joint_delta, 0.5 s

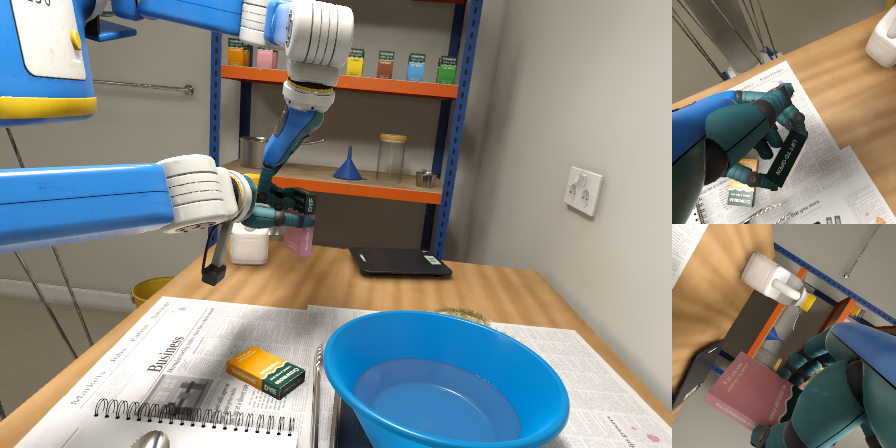R joints 6 44 -35 114 102 -27 -148, 486 -47 961, 84 48 -24, -50 87 0, 47, tips 15 16 124, 21 78 125, 5 79 125. L joints 84 14 -81 76 88 -97 -94, 512 -48 1001, 52 29 -80, 85 -5 53, 0, tips 65 -96 79, 23 -81 105, 5 -84 111. Torso joints 705. Base. Camera 503 -711 1132, 6 96 -26, 100 -4 9

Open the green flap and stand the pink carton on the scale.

R501500499501498502503485t503532491i499478495m500487497 L504506505498502495493500i500500500m500500500
